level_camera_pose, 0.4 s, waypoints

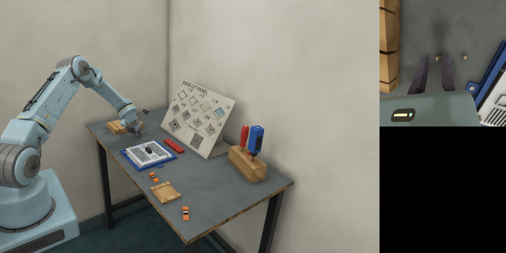R -243 656 1272, 22 88 42, 88 1 -47, 25. Base. Camera 1481, 2 43 90, 100 -4 0
R439664568522588542588501453025 B500500500

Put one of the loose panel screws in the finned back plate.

R439657566
